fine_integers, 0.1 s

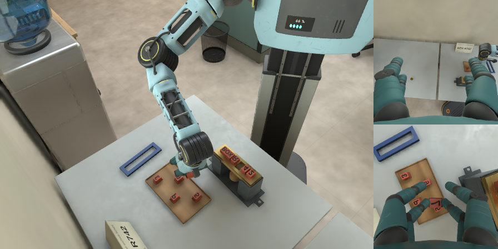R 394 -292 121, -33 -22 -92, -53 85 -1, 32, tips 19 -24 131, 19 24 131, -19 17 132, -19 -19 132. L 449 158 555, 66 -44 -61, -54 -84 1, 112, tips 19 66 131, 19 -66 131, -19 -66 131, -19 66 131. Base. Camera 863 -133 882, -63 -20 -75, -25 97 -6
39447,-29233,12077,7538,-26397,1724,3202,1856,-2399,13114,1857,2423,13065,-1857,1749,13201,-1857,-1858,13217,44898,15784,55475,24980,-7301,12299,11170,1858,6612,13103,1857,-6615,13100,-1857,-6615,13100,-1857,6615,13100,0,0,0

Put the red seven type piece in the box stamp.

38383,-26598,14055,1017,-28111,189,3172,1856,-2330,13115,1857,2347,13064,-1857,1046,12975,-1857,-1077,12991,44908,15805,55476,24982,-7298,12314,11170,1858,6612,13103,1857,-6616,13100,-1857,-6616,13100,-1857,6615,13100,-8,9,5
